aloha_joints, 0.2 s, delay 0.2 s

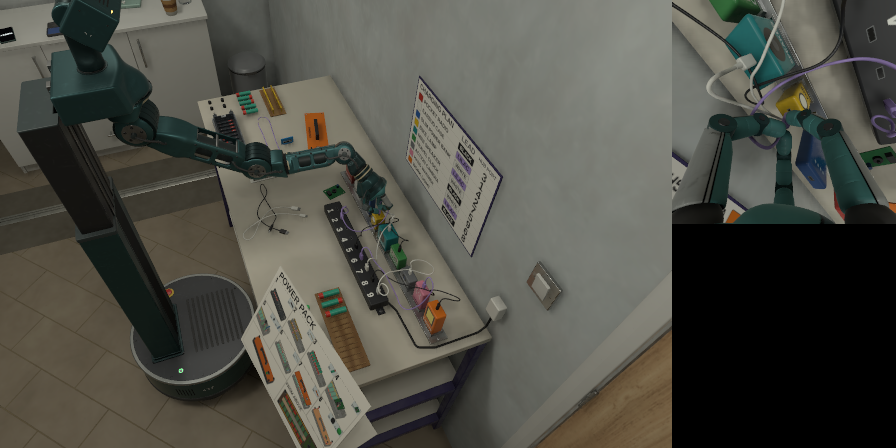R joints 12 54 45 -36 -57 -118, 727 -198 104, 30 -8 -95, -45 87 -21, 3, tips 0 -7 135, 10 6 154, -9 5 137. Torso joints 684. Base. Camera 221 -1145 1298, 22 60 -77, 94 -34 1
[0.213, 0.934, 0.788, -0.627, -1.003, -2.054, 0.02, 0.000, -0.007, 0.135, 0.010, 0.006, 0.154, -0.009, 0.005, 0.137, 0.684, 0.000, 0.000, 0.000]

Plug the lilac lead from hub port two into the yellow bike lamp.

[0.210, 0.919, 0.801, -0.648, -0.990, -2.023, 0.00, 0.000, 0.004, 0.127, 0.006, 0.004, 0.151, 0.007, -0.004, 0.123, 0.684, 0.000, 0.000, 0.000]
